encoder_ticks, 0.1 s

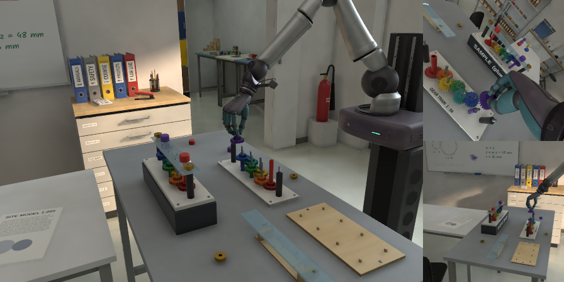R joints 52 32 19 106 47 27 -92, 503 -207 156, 1 0 -100, 97 25 1, 5, tips 15 37 124, 21 57 125, 4 58 125, -12 52 122, -28 54 110. Torso joints 753. Base. Camera 1068 787 532, -39 -86 -34, -90 43 -4
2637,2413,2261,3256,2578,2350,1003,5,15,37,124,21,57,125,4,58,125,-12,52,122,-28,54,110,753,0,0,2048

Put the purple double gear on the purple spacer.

2672,2406,2272,3287,2590,2344,969,0,14,45,122,20,53,124,4,52,123,-12,53,122,-27,54,110,753,0,0,2048
